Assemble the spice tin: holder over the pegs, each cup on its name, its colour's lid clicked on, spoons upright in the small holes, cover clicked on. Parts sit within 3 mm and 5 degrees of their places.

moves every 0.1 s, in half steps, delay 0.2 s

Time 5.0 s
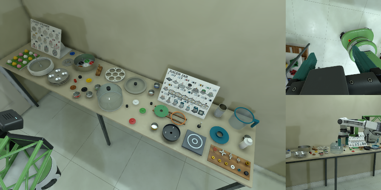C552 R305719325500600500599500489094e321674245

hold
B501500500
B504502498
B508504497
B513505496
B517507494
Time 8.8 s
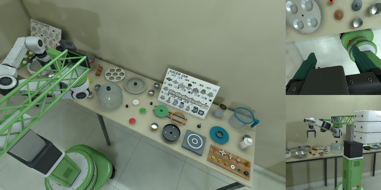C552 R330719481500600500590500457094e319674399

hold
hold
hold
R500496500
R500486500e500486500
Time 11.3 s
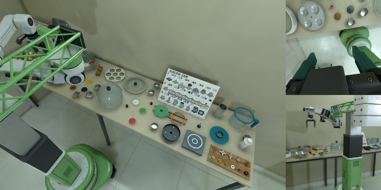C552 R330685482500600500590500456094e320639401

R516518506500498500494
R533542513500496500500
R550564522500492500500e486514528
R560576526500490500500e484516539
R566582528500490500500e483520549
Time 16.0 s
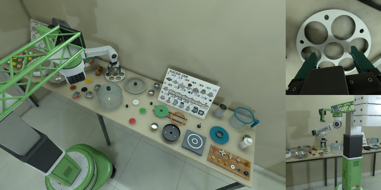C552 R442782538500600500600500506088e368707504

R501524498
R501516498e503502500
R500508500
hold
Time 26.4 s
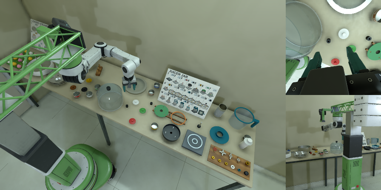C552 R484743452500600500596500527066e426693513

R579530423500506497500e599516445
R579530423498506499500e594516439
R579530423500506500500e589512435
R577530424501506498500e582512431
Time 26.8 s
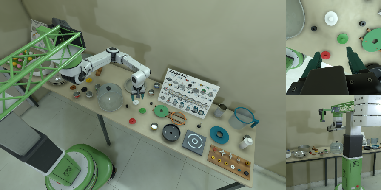C552 R501750435500600500597500524066e449697503

R579530423500506497500e576512426
R580530424498506499500e570510423
R580530424498506499500e567508418
R576530426498506499500e561502418
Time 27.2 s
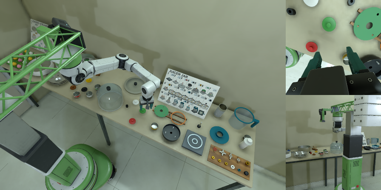C552 R517757419499600500598500520066e467699488

R571528432500506497500
R556520448
R540512463
R522506484
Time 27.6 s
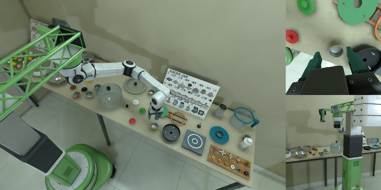C552 R532763404499600500599501516066e480700470

R507502495
hold
R500498500500502500500
hold
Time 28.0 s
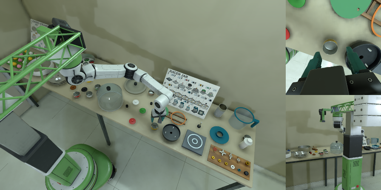C552 R536764400500600500599500515066e484701464

hold
R494514498
R488528495500502500500
R485542492500504500500
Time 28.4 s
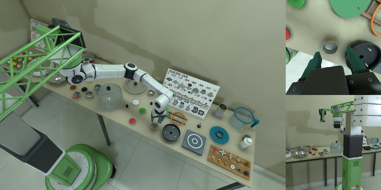C552 R536764400500600500599500515066e484701463

R488546492498504499500
R491542495500504500500e494520495
R497530497e498508496
R498514499
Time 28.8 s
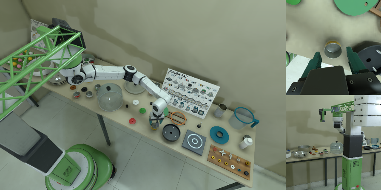C552 R533773399500600500599500512066e482706463

R500504500
hold
hold
hold
R498512499
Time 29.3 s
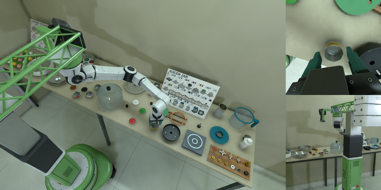C552 R533776399500600500599500511066e482707462

R498526499
R498530499
R500524500498500499500
R500514500
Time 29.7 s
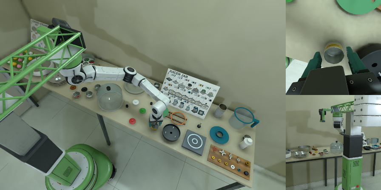C552 R533780398500600500599500511066e481708462

R499506502
hold
R500500500500500500474
hold
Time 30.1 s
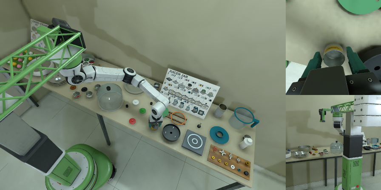C552 R533782398500600500599500511066e481710461

hold
hold
hold
hold
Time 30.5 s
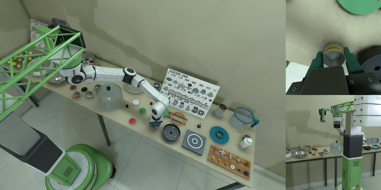C552 R533782398500600500599500511053e481710461

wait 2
R500472500
R499444502e509470511
R493416508502498501500e508456521
R484402515502494501500e502454531
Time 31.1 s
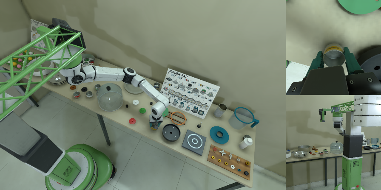C552 R533781398500600500599500511052e481710462

R468402533499492502500e488460550
R452418551499492502500e473468567
R438440568502492501500e458482575
R428458575502494501500e444488582
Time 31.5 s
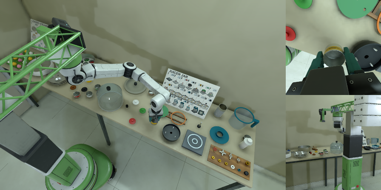C552 R530762402500600500599500515052e481701469

R423468582e433494582
R422472583500496503500e426494581
R422474583500494503500e420494576
R423474582500492500500e413494572
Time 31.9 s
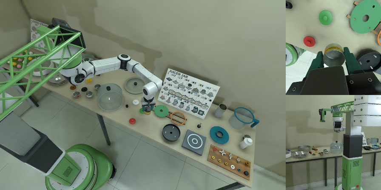C552 R515751418501600500598499519052e469697486

R423474582500490500500e408488568
R422472583500490503500
R422472583500490503500
R423472582500492500500
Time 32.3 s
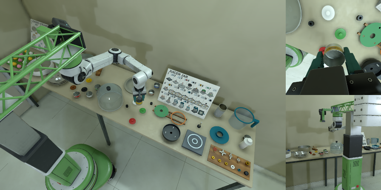C552 R499746435501600500597499524052e451696502

R423474582500492500500e382484543
R422476583500494503500e376476538
R422480583500494503500e373450532
R422486583500492500500e365454520
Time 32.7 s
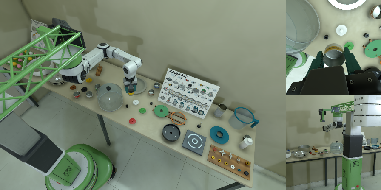C552 R485740450501600500595499530052e427693513

R422492586500492500500e359472506
R420498585499494502500
R422500583502494501500
R422500583502492501500
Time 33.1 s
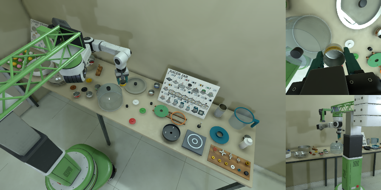C552 R466737470500600500594500535052e398686517

R420502585502492501500e379494463
R422506586500492500500e387492456
R423512584500494500500e398494453
R423518582500494500500e410498451
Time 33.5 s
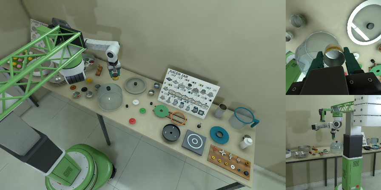C552 R449737488500600500592500540052e371685511

R423520582502492501500
R423522582502492501500
R423522582500494500500
R423522582500494500500
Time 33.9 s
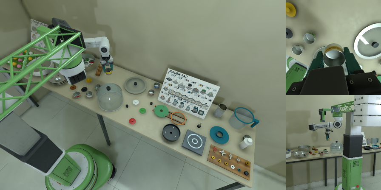C552 R433741506500600500589500545052e351685501

R423522582502492501500e461500466
R423522582502492501500e467496471
R422522583502492501500e476504476
R423522584501494498500e486522480
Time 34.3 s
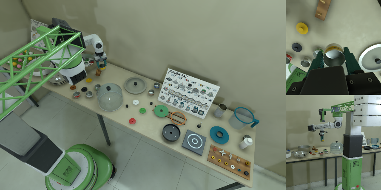C552 R417746524500600499587500549052e340686492

R425522583501494498500e492516488
R423524582502492501500
R423522582502492501500
R426522581502494501500
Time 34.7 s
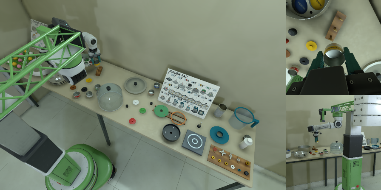C552 R400751541501600499585500553052e337689488

R429524578502494501500
R434528572502494501500e520506517
R450530554502494501500e518504516
R471528536502496501500
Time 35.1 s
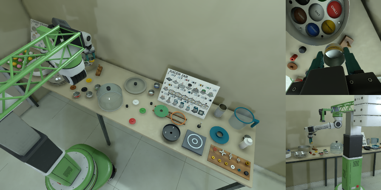C552 R384756558500600499582500558052e339691490

R488516516
hold
hold
hold
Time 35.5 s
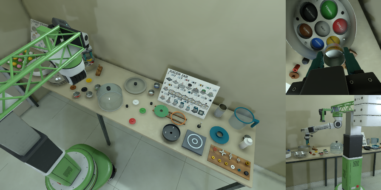C552 R376761567499600500580501560052e342692493

hold
hold
hold
R503498500
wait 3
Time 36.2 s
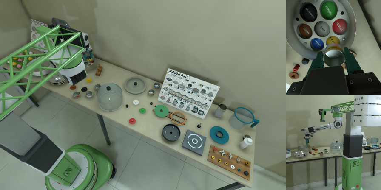C552 R376761567499600500580501560052e342692493

R498516499501498498500
R498534499
R498550499
R500556500
R498550499
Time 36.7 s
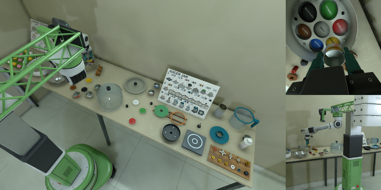C552 R376765567500600500579500561052e342694492

R498534499500500500500
R500516500
R500504500
hold
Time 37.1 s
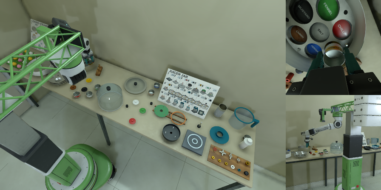C552 R376775567500600500579500561052e344700492

hold
R500502497
R498506496
R497512497e500500500
R498516499
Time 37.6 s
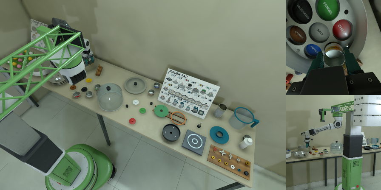C552 R376776566500600500579500561052e345700492

R500520500
R501524498
R501516498
hold
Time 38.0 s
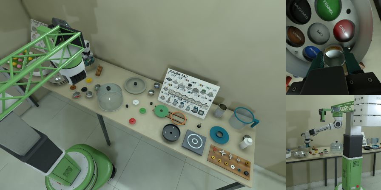C552 R376780566500600500579500561052e345702492

hold
R500500500500500500510
R500500500500500500507
hold
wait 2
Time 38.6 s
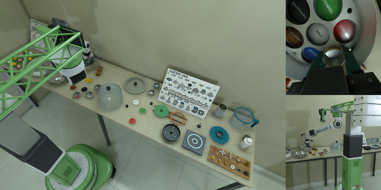C552 R376781566500600500579500561052e346703492

hold
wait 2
R500474500
R500448500
R501434498
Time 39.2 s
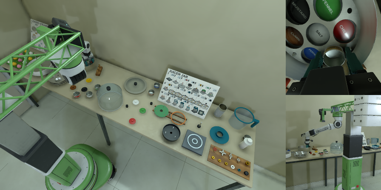C552 R376781566500600500579500561059e346703492

R510438495500502500507e486466501
R531450482498506499500e489470501
R556464469498508499500
R579480458500510500500
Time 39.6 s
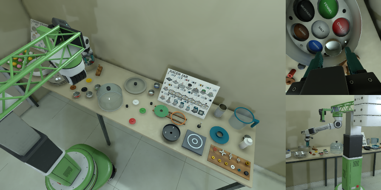C552 R377768565500600500580500560059e343697491

R595488450500512500500
R601496445499512502500e515502513
R601498445498510499500e521502518
R601498445498510499500e527504521
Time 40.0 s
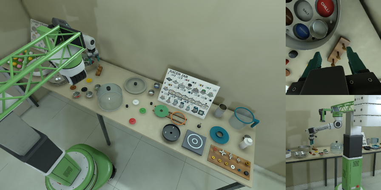C552 R395764556500600500585500553066e343696492

R601500445500510500500e534508525
R603500447500510500500e540510527
R601500445498510499500e546510530
R601498445498510499500e552508532
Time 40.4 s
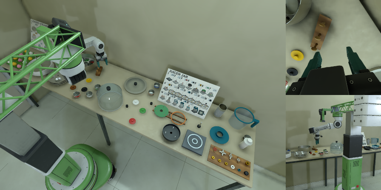C552 R416764544500600500588500547066e348696496

R601498445500512500500e559510533
R601498445500512500500e564510533
R601500445500510500500e570510532
R601500445500510500500e577510530
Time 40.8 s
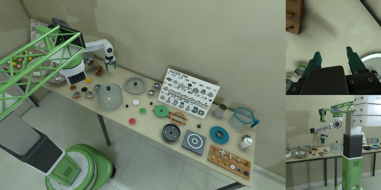C552 R438764533500600500592500540066e359698503

R601498445498510499500e581508529
R601498445498510499500e587506526
R601500445500510500500e592508522
R603500447501510498500e596506518
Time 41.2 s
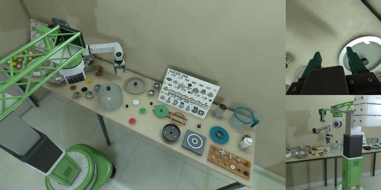C552 R459764521500600499594500533066e375700510

R601498445501510498500e599506512
R601498445500512500500e601504506
R601500445500512500500e603502500
R600500447500510500500e603500495
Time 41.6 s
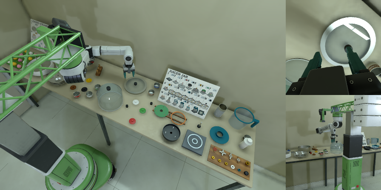C552 R481764510500600500597500526066e396701514

R601498445501510498500e604500488
R601498445500510497500e604498482
R601500445498510499500e605496475
R600504447500512500500e603496468
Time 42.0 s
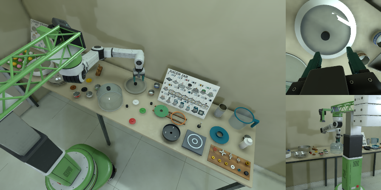C552 R503764498500600500598500518066e419701512

R597512447501512498500e598500461
R581528457501510498500e581510459
R560544468501510498500e559516464
R536550481501508498500e535520472
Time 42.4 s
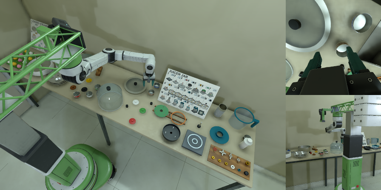C552 R523766487500600500600500510066e441701506

R518544492500506497500e517518483
R504526498498504499500e504512493
hold
hold
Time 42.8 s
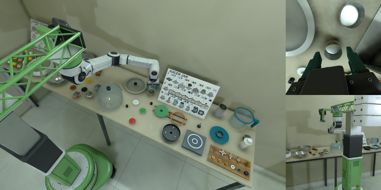C552 R530775483500600500600500505066e450704499

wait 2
R500500500
R498508499
R497522497
R495530496502500501500
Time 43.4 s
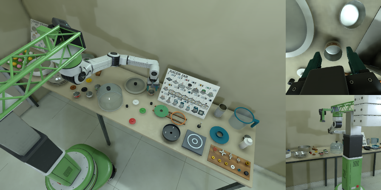C552 R530776483500600499600500504066e450705499

R497530497
R498520499
R500510500
hold
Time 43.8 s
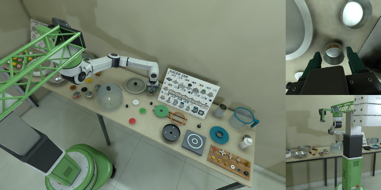C552 R530781483500600500600500504066e450708498

hold
R500498500501500498474
hold
hold
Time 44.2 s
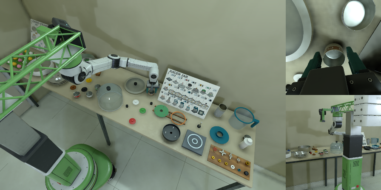C552 R530782483500600500600500504066e450708497

hold
hold
hold
hold
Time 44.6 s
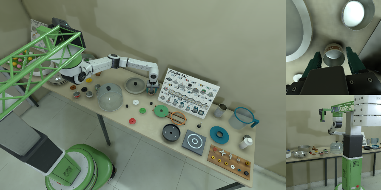C552 R530782483500600501600500504060e450708498

hold
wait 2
R500472500499500502500
R499444502
R490418505500504500500e489458525
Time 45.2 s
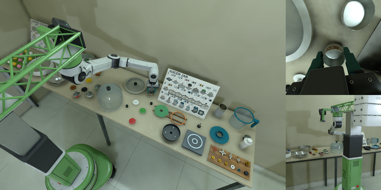C552 R530782483500600501600500504053e450708498

R476408509500508500500e477452533
R457416518500510500500e459460538
R438438528499510502500e442474539
R417462537499510502500e420488539
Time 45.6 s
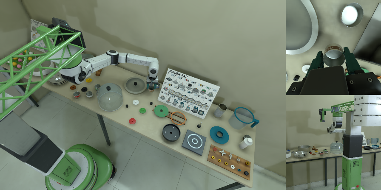C552 R527767484500600500600500501053e447701502

R404480543499510502500e403494537
R395494546499510502500e394500532
R394500548499510502500e393500525
R394502548500510500500e391498518
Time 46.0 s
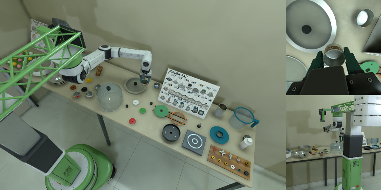C552 R511758491500600500600500494053e431697511

R394500548500508500500
R395500546499508502500
R395498546499510502500e394494497
R395500546500510500500e393488491
